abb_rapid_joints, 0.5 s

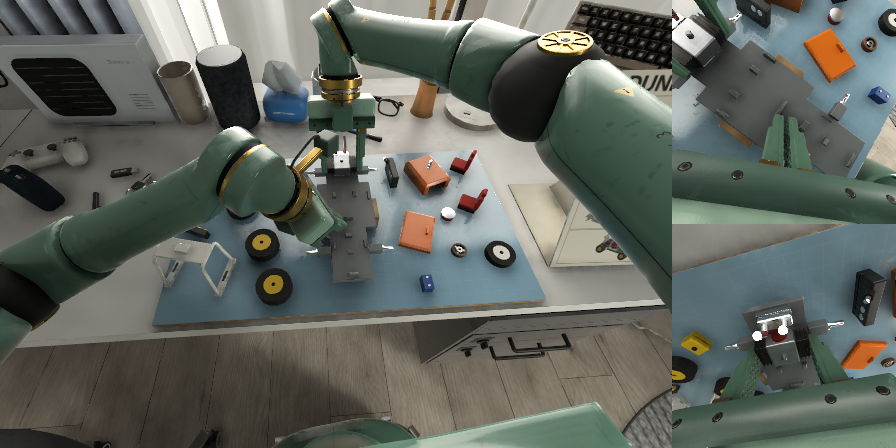R joints 105 6 -100 45 -111 119 4, 604 -87 69, -34 3 -94, -10 -100 0, 55. L joints 73 20 -69 113 -150 90 -14, 477 -57 63, 18 -52 -83, -94 -33 0, 4. Torso joints 180. Base. Head -9 56. Camera 210 -11 460, 55 -9 -83, -16 -99 0
T_ROB_R: MoveAbsJ [104.6,6.5,-99.7,45.3,-110.6,118.8,3.8], vmax, fine, tool0;
T_ROB_R: g_MoveTo 54.9;
T_ROB_L: MoveAbsJ [73.0,20.1,-69.2,113.1,-150.4,90.1,-14.5], vmax, fine, tool0;
T_ROB_L: g_MoveTo 3.8;
Set_torso [180.5];
Set_base [0.0,0.0,0.0];
Set_head [-9.3,56.0];

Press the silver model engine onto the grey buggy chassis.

T_ROB_R: MoveAbsJ [104.6,6.5,-99.7,45.2,-110.6,118.8,3.7], vmax, fine, tool0;
T_ROB_R: g_MoveTo 76.0;
T_ROB_L: MoveAbsJ [72.9,20.0,-69.4,112.8,-150.4,90.1,-14.5], vmax, fine, tool0;
T_ROB_L: g_MoveTo 6.9;
Set_base [0.0,0.1,0.0];
